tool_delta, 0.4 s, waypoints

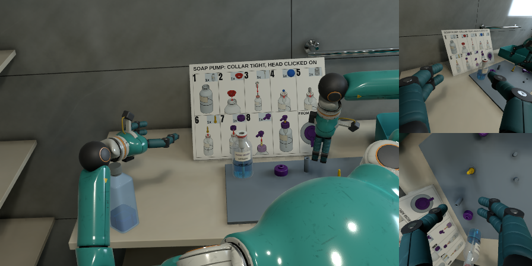R 273 845 1416, -4 94 34, -31 31 -90, 56, tips 0 -43 146, 12 32 147, -12 30 147. L -162 726 1350, 54 22 81, 83 1 -55, 83, tips 0 51 145, 12 -50 147, -12 -49 146. Base. Camera 1768, -4 48 88, 100 7 0

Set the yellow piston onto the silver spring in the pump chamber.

R548503505504499500471t500519500i500487500m500488500 L473557582507509498501t500501500i500500500m500500500 B500500500
